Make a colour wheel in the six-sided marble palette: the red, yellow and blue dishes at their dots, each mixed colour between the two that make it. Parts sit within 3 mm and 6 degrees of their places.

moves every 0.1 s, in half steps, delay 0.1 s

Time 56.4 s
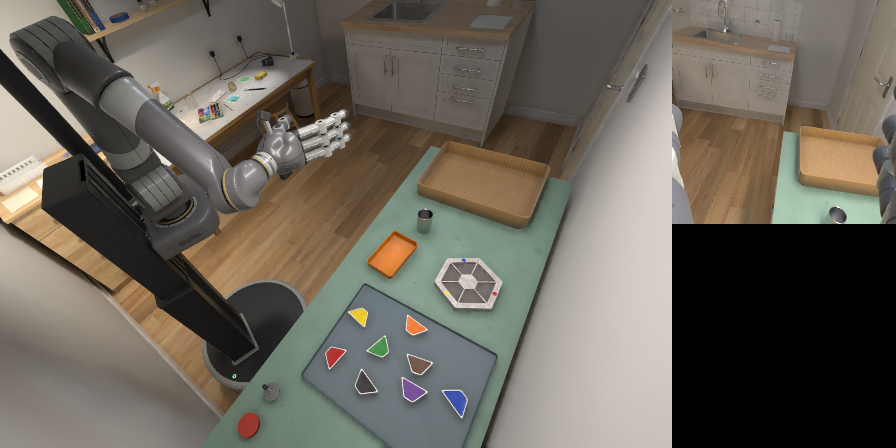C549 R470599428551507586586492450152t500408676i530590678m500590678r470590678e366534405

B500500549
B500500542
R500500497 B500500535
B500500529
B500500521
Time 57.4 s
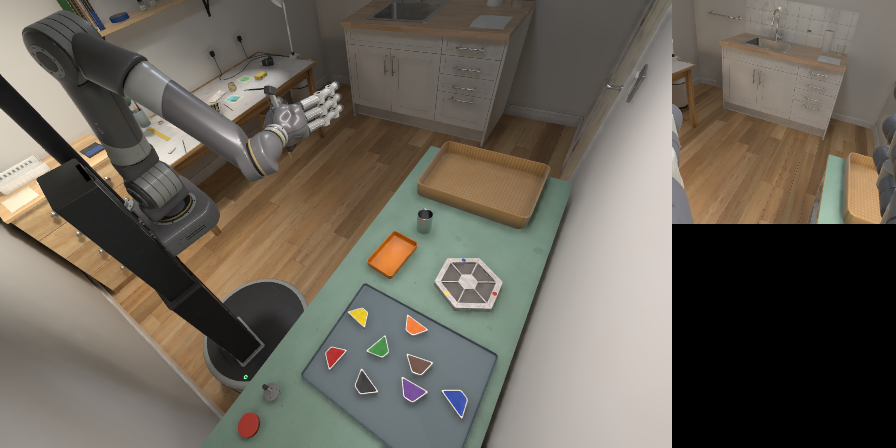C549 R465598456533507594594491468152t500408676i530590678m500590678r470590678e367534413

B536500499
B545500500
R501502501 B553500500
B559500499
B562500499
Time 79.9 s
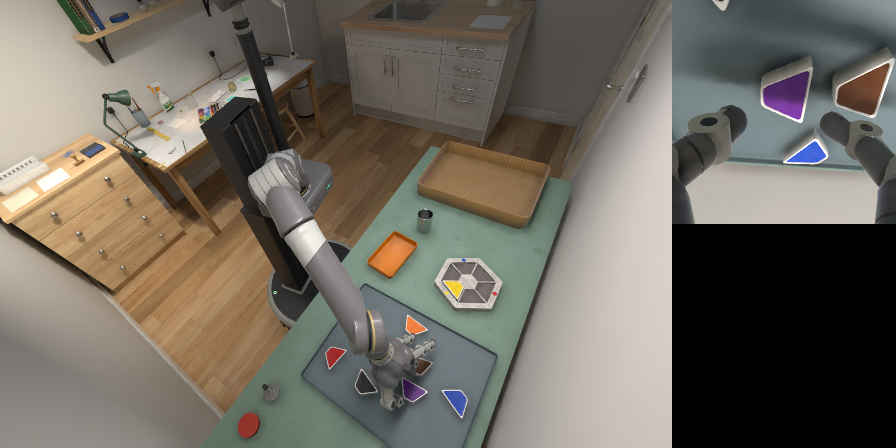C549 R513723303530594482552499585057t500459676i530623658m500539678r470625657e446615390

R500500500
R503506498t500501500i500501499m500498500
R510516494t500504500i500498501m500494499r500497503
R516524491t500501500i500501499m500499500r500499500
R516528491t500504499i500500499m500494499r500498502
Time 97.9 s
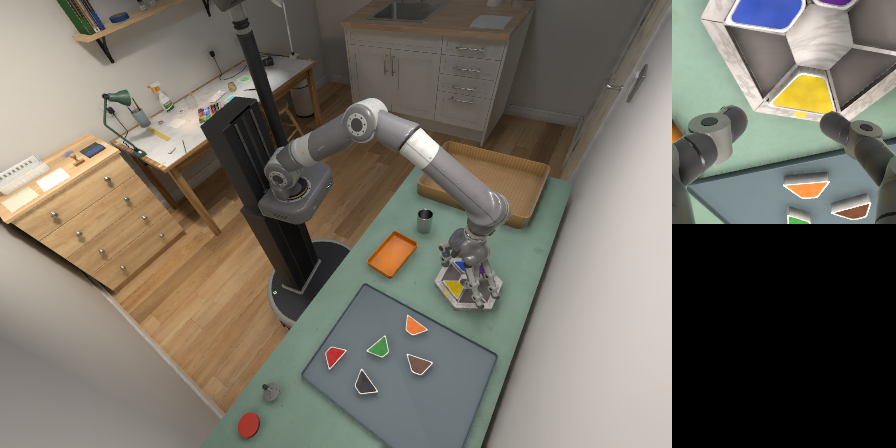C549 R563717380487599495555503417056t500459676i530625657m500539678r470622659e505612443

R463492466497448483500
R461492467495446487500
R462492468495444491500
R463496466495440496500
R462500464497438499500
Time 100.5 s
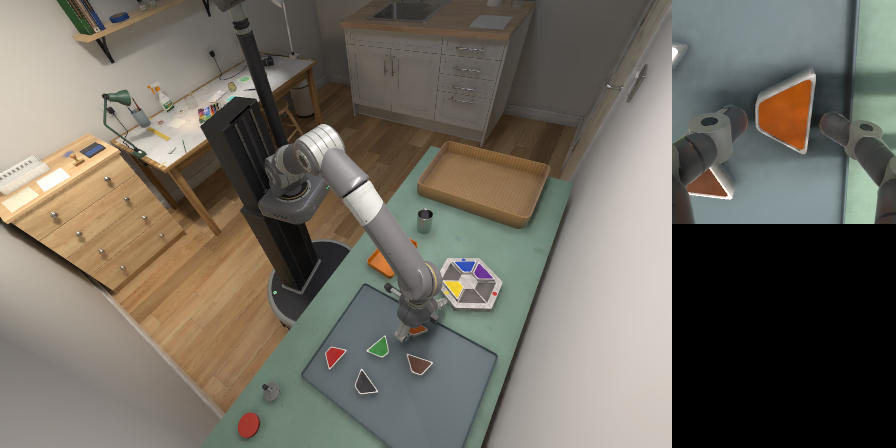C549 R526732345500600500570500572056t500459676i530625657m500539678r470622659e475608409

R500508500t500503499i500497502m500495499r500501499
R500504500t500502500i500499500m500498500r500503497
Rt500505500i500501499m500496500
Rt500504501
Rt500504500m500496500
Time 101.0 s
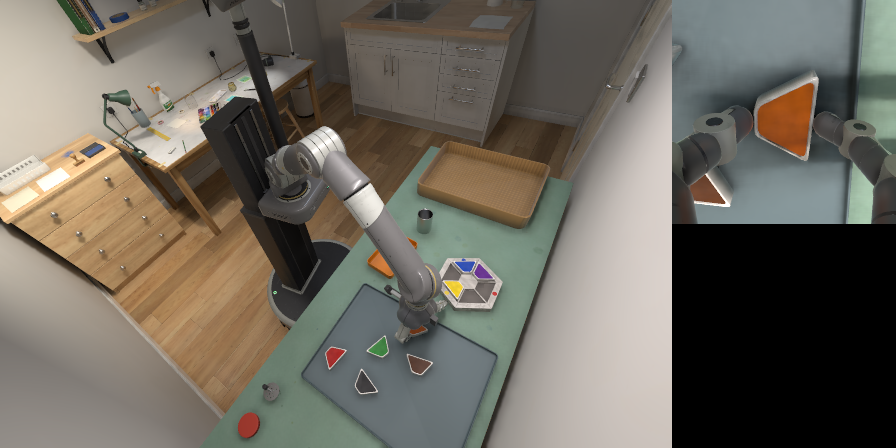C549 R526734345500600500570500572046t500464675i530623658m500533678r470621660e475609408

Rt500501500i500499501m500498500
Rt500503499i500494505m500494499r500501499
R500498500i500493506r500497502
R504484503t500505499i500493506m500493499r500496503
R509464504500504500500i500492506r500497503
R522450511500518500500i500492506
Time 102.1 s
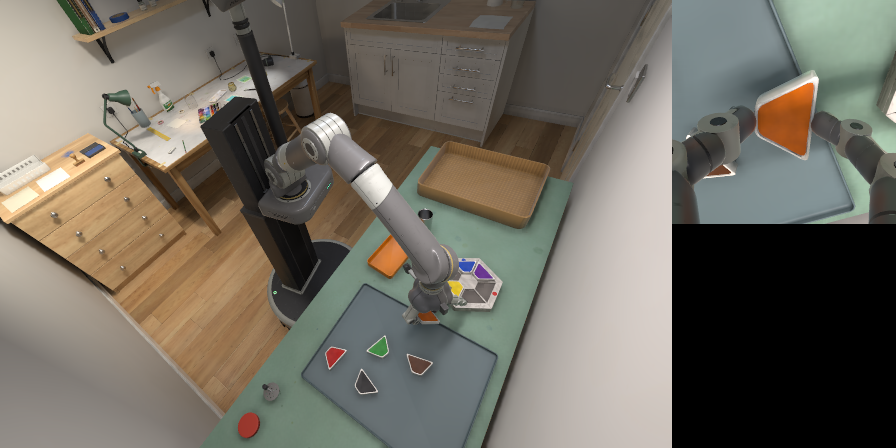C549 R537721350500600500591500541042t500466676i530608670m500532678r470614666e479604416

R540488519501562502500
R537490518500564500500i500499500m500493498r500495503
R534492516500562500500
R534494516500562500500
R536496515499562498500
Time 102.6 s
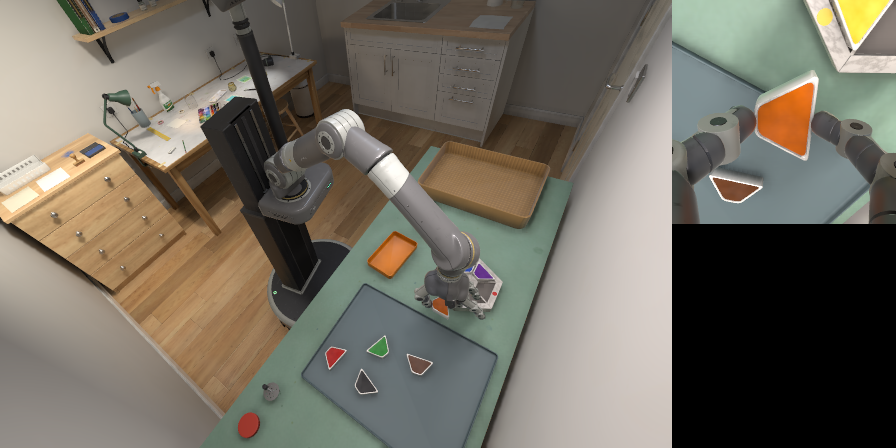C549 R548717355500600500598500480042t500466676i530605671m500531678r470607670e488607422

R534496516499564498500
R534498516500564500500
R537500516500562500500
R537500518500562500500
R537500518500564500500
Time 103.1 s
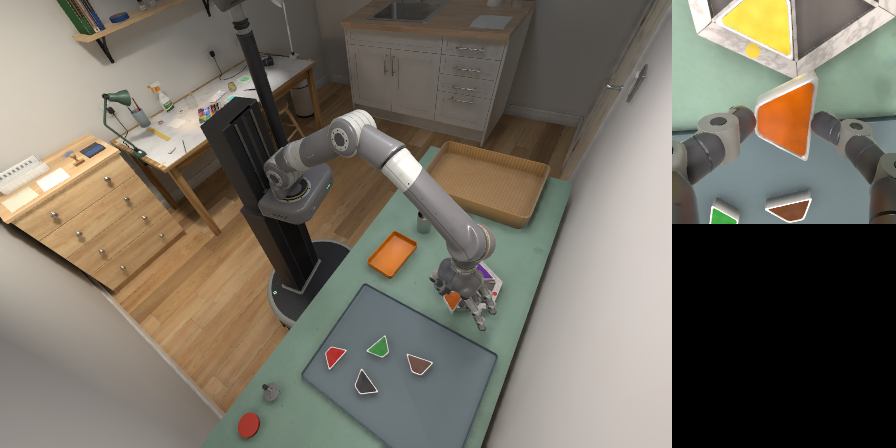C549 R557717359500600500568500427042t500466676i530605671m500531678r470606671e496611427

R543502520500564500500
R548508521500562500500
R551514522499558498500
R549520523499552498500
R535524517500542500500
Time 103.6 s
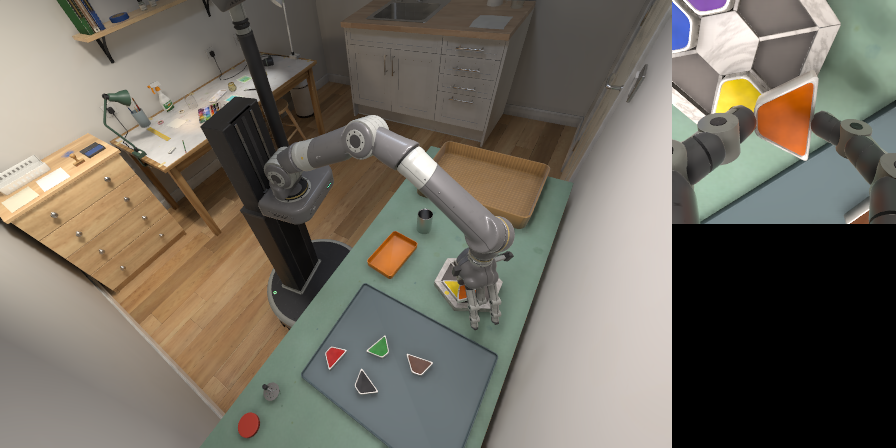C549 R570718365500600500514500401042t500466676i530605671m500531678r470606671e504619432

R521524509500528500500
R509514504499514498500
R503504501499504498500
R500498500
hold
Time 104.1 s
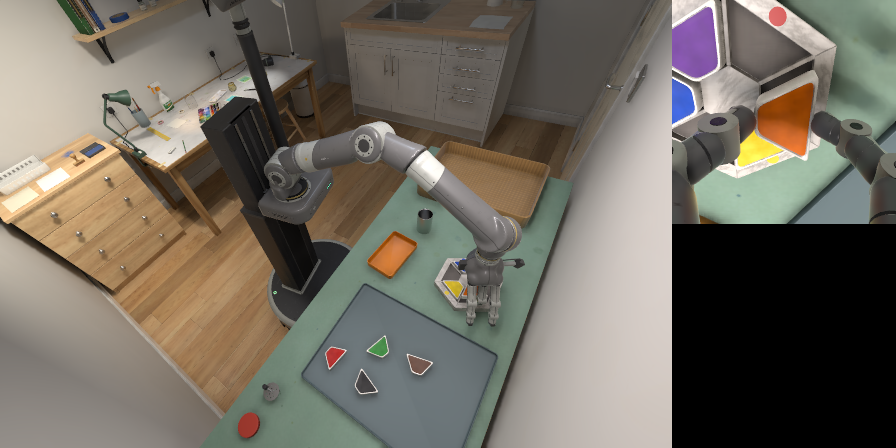C549 R575723368500600500490500400042t500466676i530605671m500531678r470606671e508624434

R500500500500500500500
R498512501
R497526499
R499526498
R500518500
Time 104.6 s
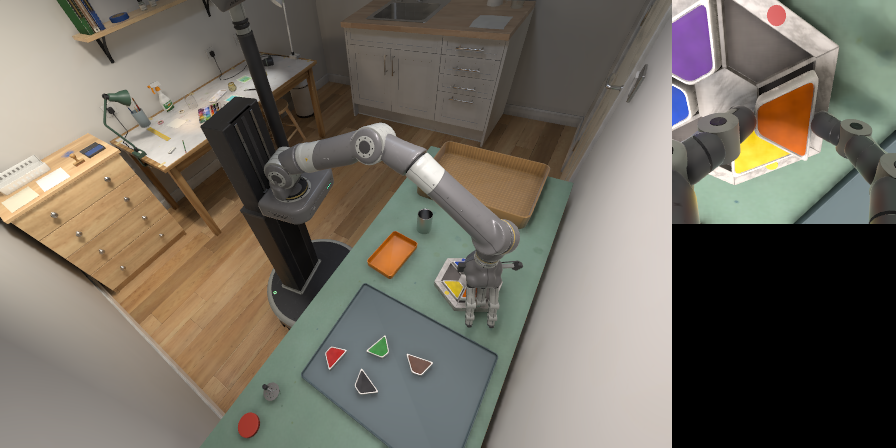C549 R575727368500600500490500400042t500466676i530605671m500531678r470606671e509625434

R501514502499500498500
R500512500
R500510500
R500506500
R500502500
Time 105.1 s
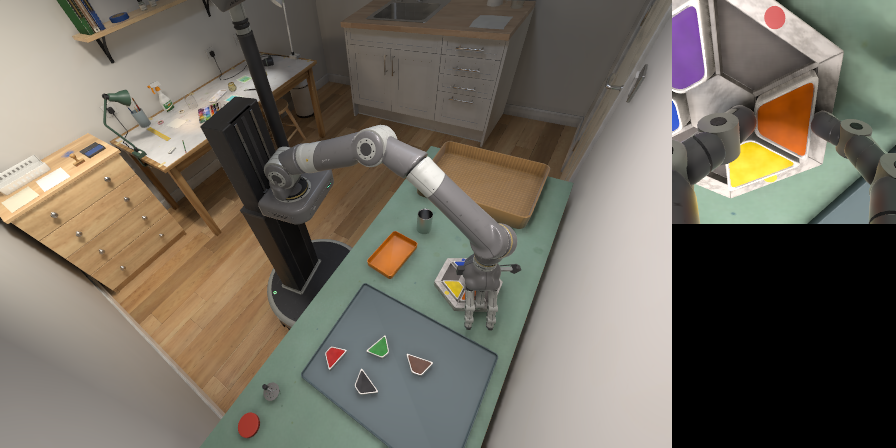C549 R575730368501600500490500400042t500466676i530605671m500531678r470606671e509627433

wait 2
Rt500502499m500497499
Rt500501500m500500501
Rt500498500m500501500
Rt500497500m500503500
Rt500496500m500504500
Rt500496500m500504500
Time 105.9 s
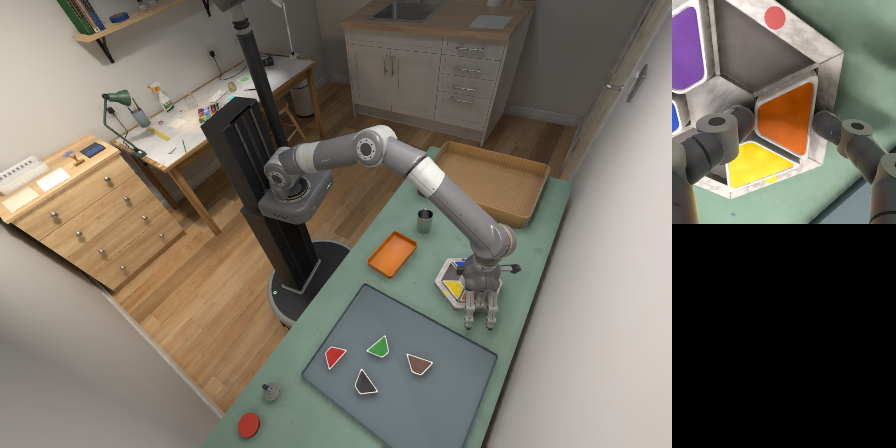C549 R575730368501600500490500400045t500464676i530605671m500533678r470606671e509627433

Ri500504497r500504497
Rm500503500
Ri500504498m500501500
Rm500501500r500502499
hold
hold
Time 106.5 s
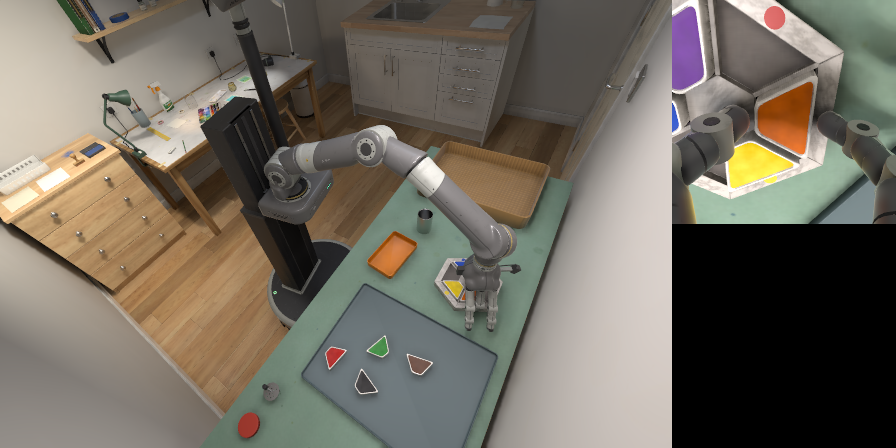C549 R575730368501600500490500400053t500461676i530610668m500537678r470610668e509627433

R495484498t500498500i500506496m500503500r500506496
R486466496500502500500i500510493r500510493
R466452489500510500500i500511491r500512491
R446448482499518498500i500509493m500501500r500509493e478448514
R428452474497526495500
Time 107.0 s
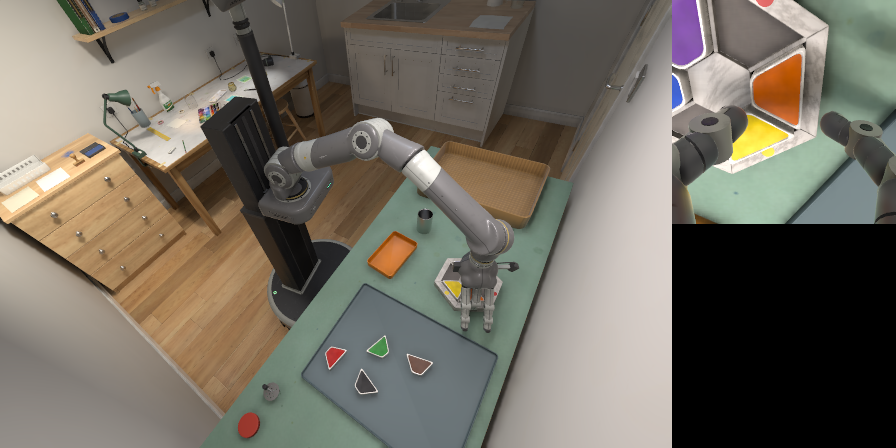C549 R570723366501600499485500401057t500459676i530619661m500539678r470620661e507622434

R416458471494534494500i500504497r500503497
R406468467493542492500
R406476467493544488500
R407480469492548486500
R411484472492552486500
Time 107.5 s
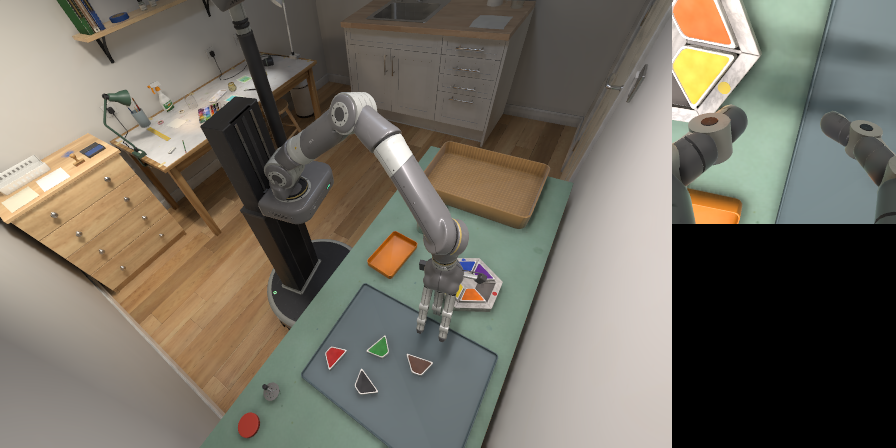C549 R546713357509599492450498413057t500459676i530625657m500539678r470624657e496604440

R416488473491554484500
R420492471494554485500
R421494473497556486500
R420496471499558487500
R421496473503558489500
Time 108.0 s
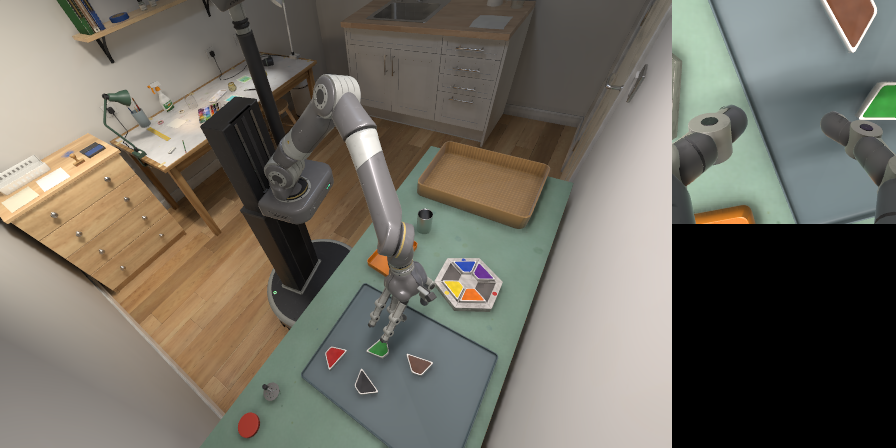C549 R523711349516597480413505451057t500459676i530625657m500539678r470624657e487593444

R421498473508560493500
R423500469512558498500
R423502469516556500500
R423504469517554502500
R423506469518552504500
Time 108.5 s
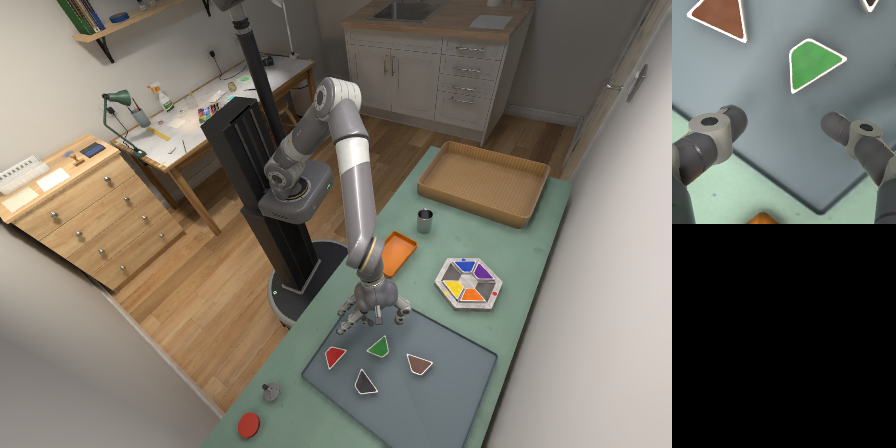C549 R501710341510598482401511507057t500459676i530625657m500539678r470624657e487595441

R418508468519550505500
R413512466517550506500
R410516465516546507500
R410522465515542506500
R416530469511536503500
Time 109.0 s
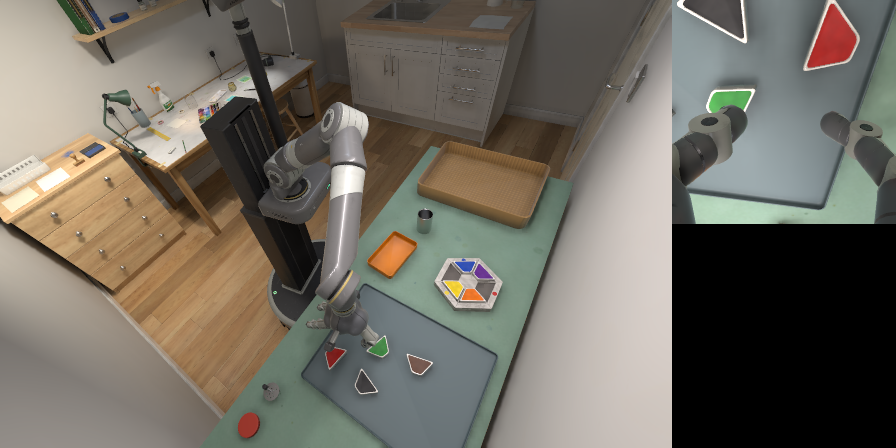C549 R477714332499600497415501553057t500459676i530625657m500539678r470624657e490605426

R428536474506530503500
R454536482504520503500
R475534491501514502500
R488520495
R497506499
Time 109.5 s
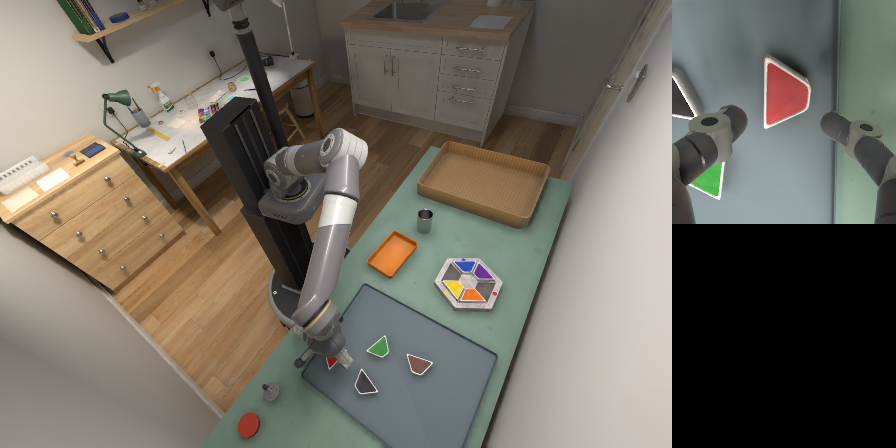C549 R463723327497600503429496571057t500459676i530625657m500539678r470624657e488615413

R501498502500500500500
hold
hold
R497522502
R496542505
R497542504
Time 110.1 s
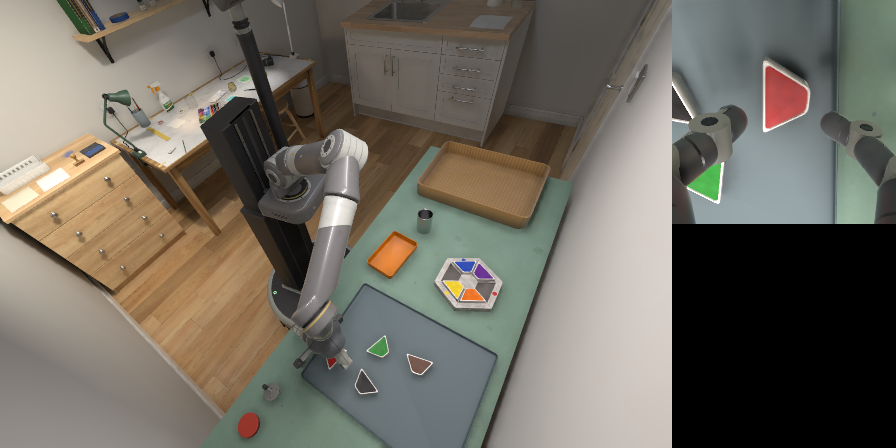C549 R462725327497600503429496571057t500459676i530625657m500539678r470624657e488616413

R499530503
R498520501
R500516500t500504500m500495500
R500512500t500507500m500493500
R500508500t500504499i500499501m500494499r500498502
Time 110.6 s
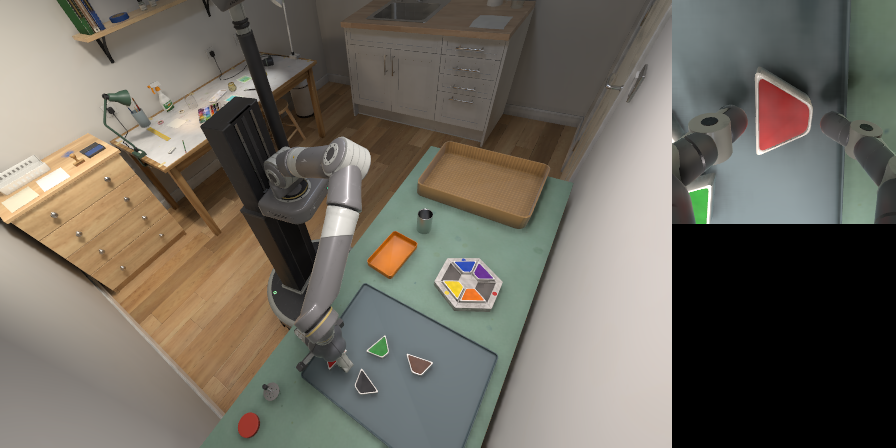C549 R462733328497600503429496571056t500459676i530625657m500539678r470624657e489620411

R500504500t500503500i500500499m500497500r500501500
Rt500505500m500495500
Ri500501499m500500501
Rt500505500m500501500
Rt500501500i500503497m500496499r500499501
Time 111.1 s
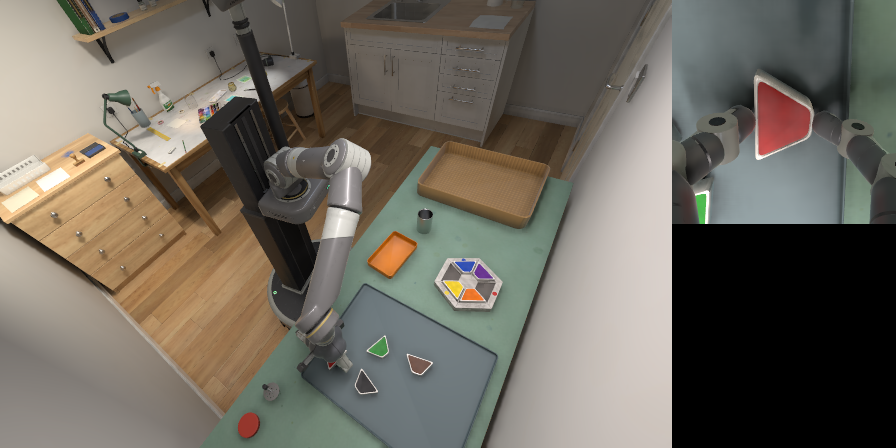C549 R462734328497600503429496571044t500466676i530621660m500533679r470625656e489620410

Rt500502499i500499500m500491498r500495505
R501498502i500496503r500493506
R504484503t500503499i500496503r500492507
R509464504t500505499i500498501r500494505
R526446511
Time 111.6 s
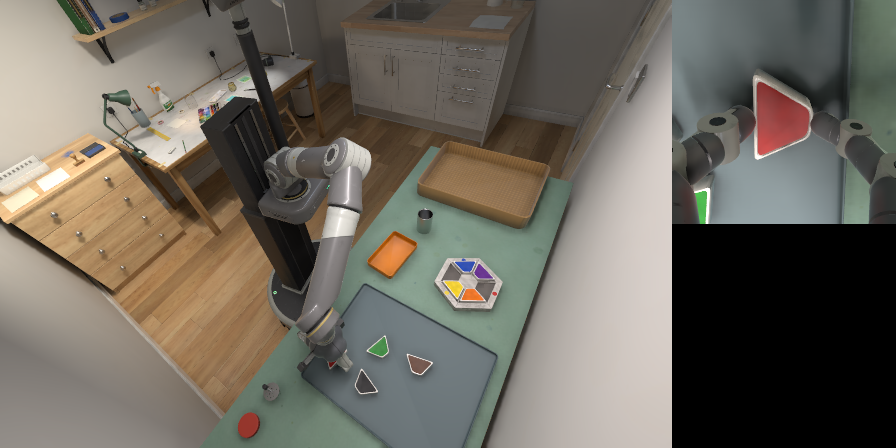C549 R463733328497600503429496571042t500465676i530614666m500531678r470617663e489620411

R548438517i500502499r500498501
R571442525500498500500
R584450531
R592460534500496500500r500496503
R594468533r500494504
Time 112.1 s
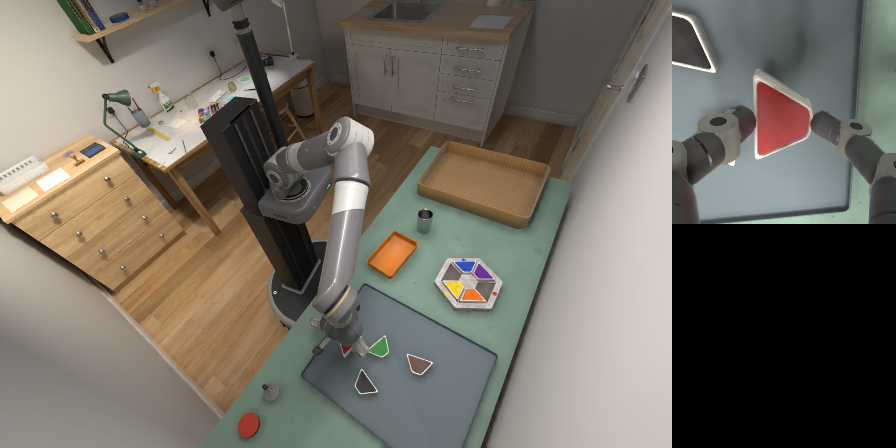C549 R478718333498600502429497570042t500466676i530613666m500531678r470614666e493612423

R596474533503496501500
R597478535502496499500i500499500r500498501
R597482535500496500500r500498501
R597484535500496500500i500498501r500498501
R599488534500496500500i500495503
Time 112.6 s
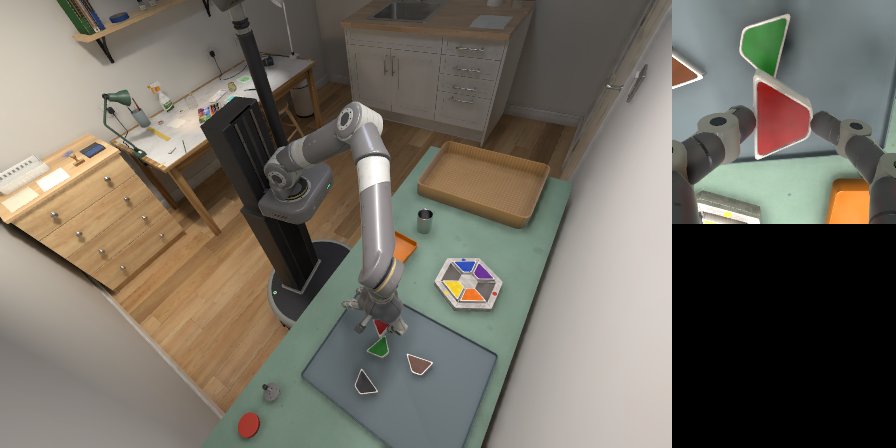C549 R504711343497600502426497568042t500466676i530613667m500531678r470608669e500611435

R597492535502494499500i500494504r500498501
R597496535502494499500
R598498537500496500500i500496502
R598498537500496500500
R597500535499494498500
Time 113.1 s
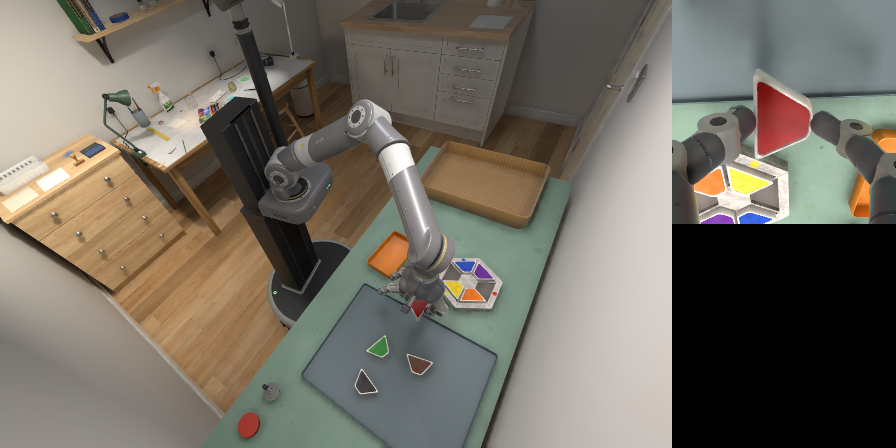C549 R532709353497600502424496564042t500466676i530607670m500531678r470605671e507615443

R599504534499494498500
R598508537502496499500
R598510537502496499500
R596512533499496498500
R596518533499496498500
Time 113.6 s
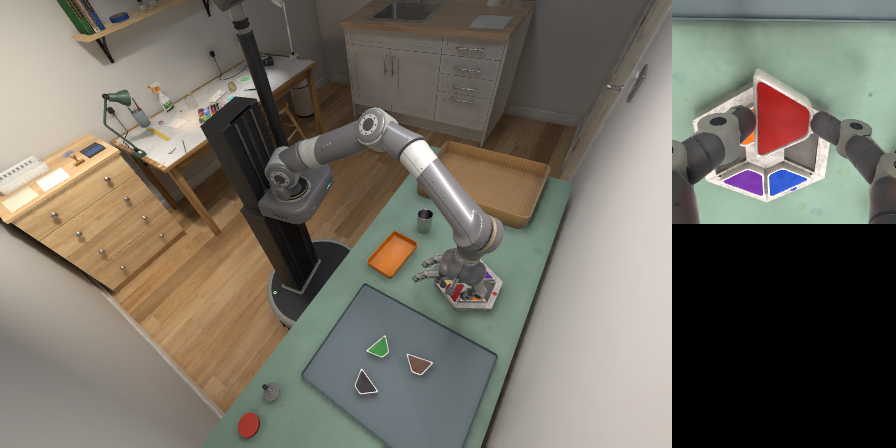C549 R559710363496600502421495561042t500466676i530605671m500531678r470605671e513624445

R595526534
R585534530501498497500
R574538526
R550538516
R526534506499498498500
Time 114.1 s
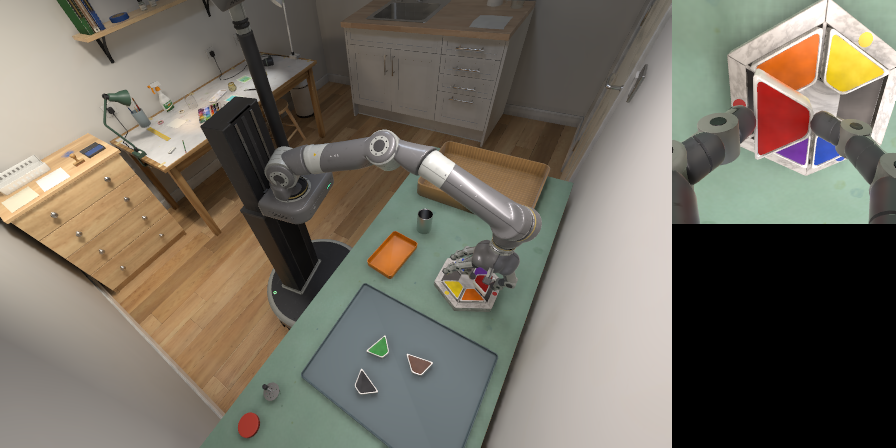C549 R584718372496600502419495559042t500466676i530605671m500531678r470605671e517640441

R510520501
hold
R500498500501500497500
R499498498
R499502498
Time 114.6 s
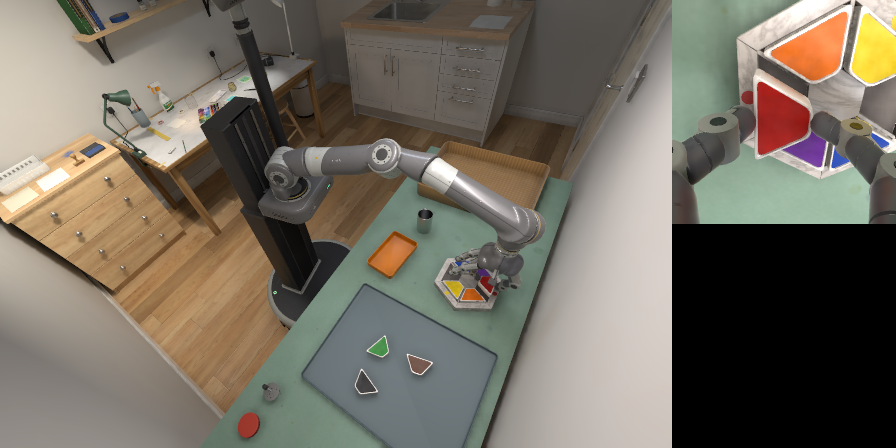C549 R588723373497600502419496558042t500466676i530605671m500531678r470605671e518644439

R497512499
R497524499
R499524498
R500520500502502499500
R500514500
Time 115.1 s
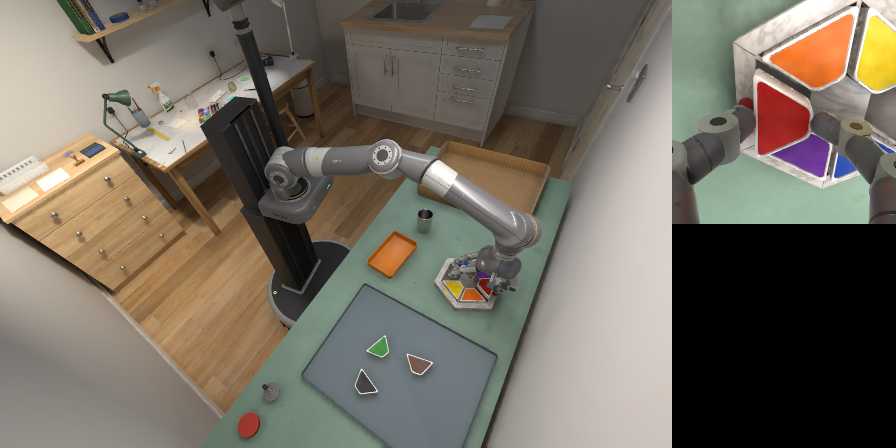C549 R587727373497600502419496558042t500466676i530605671m500531678r470605671e518646439

R499512498
R500510500
R498506501
hold
R500500500
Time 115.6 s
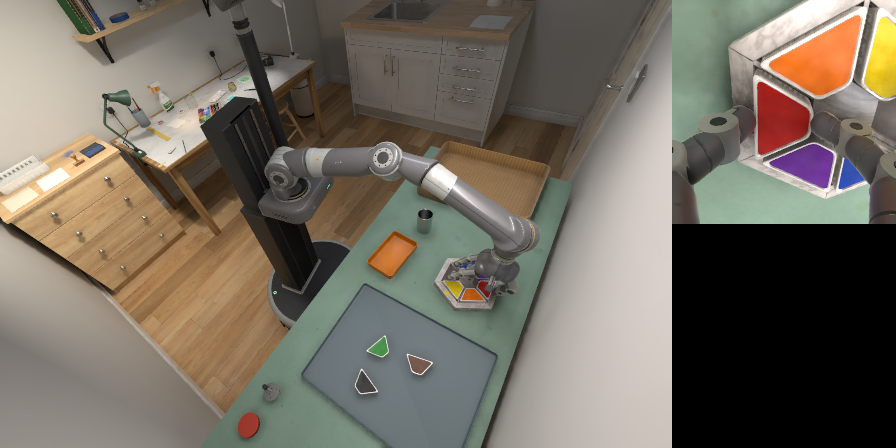C549 R587730373497600503419496559042t500466676i530605671m500531678r470605671e519647439

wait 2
Rt500503499m500495499
Rt500501500m500498500
Rt500499500m500501500
Rt500498500m500502500
Rt500496500m500503500
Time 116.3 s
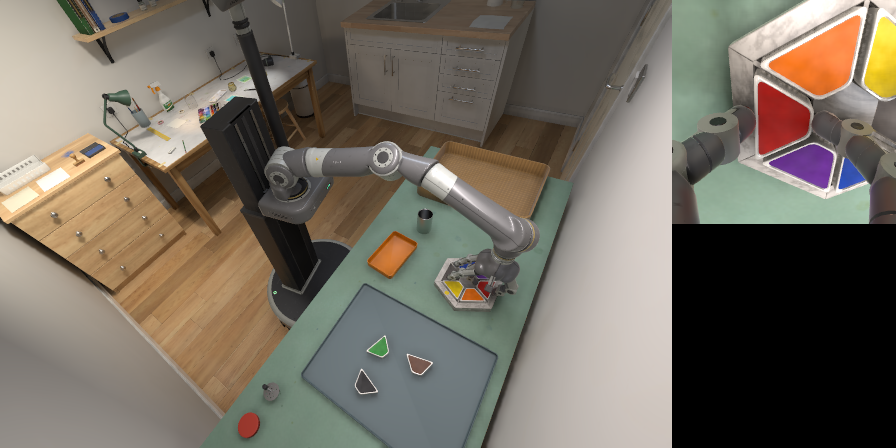C549 R587730373498600503419496559044t500465676i530605671m500533679r470605671e519647439

Rt500495500m500504500
Rt500495500
Rt500497500
Rt500499500i500506497r500505497
Ri500512492r500512492
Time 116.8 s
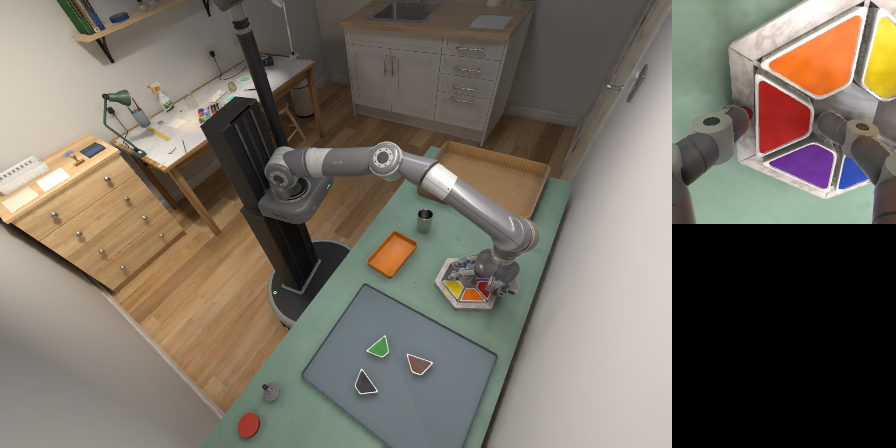C549 R587730373498600503419496559053t500461676i530605671m500537679r470605671e519647439

Ri500514491r500515490
Ri500512491m500500499r500513490
Ri500509493r500508493
Rr500504496
Ri500504496
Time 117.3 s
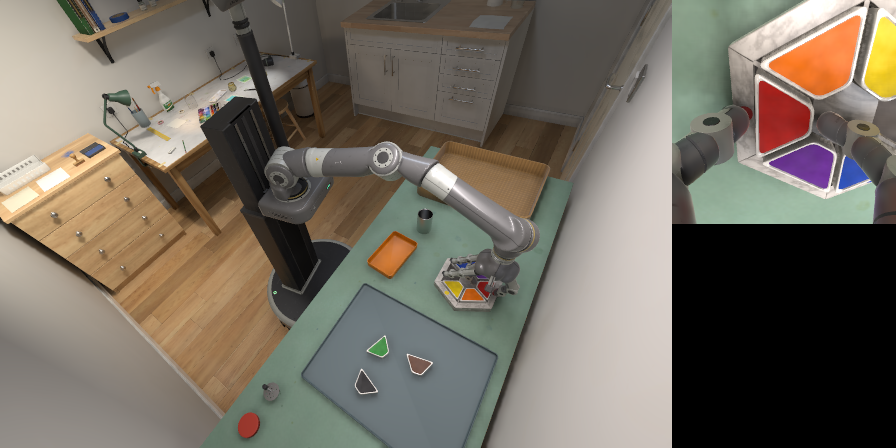C549 R587730373498600503419496559053t500461676i530621660m500537678r470619662e519647439

R500498500t500498500m500502500r500505496
R496484497r500505496
R488466495i500504496m500502500r500505496
R467454486497500499500i500503497e498460526
R445450475495502498500e495444537
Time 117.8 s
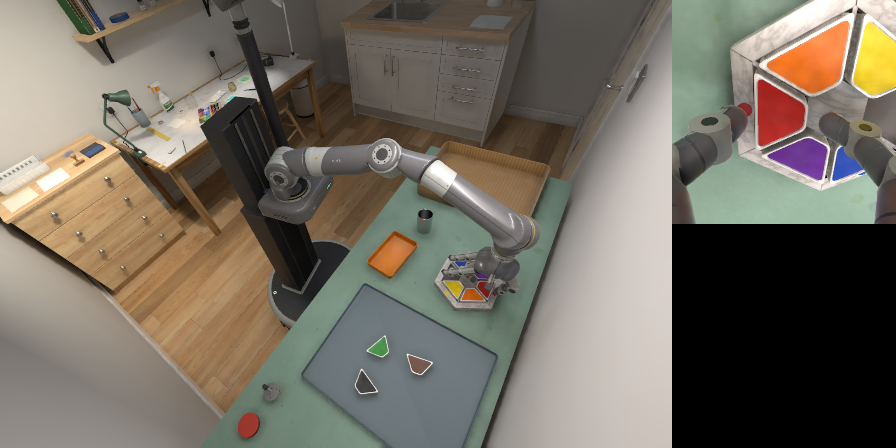C549 R585725372498600503419497559056t500459676i530621660m500538678r470624658e518645440

R429454466491506496500
R416462460487508493500i500503497r500502498
R411472460485508490500
R410478461484508488500i500503497
R409484459483510486500
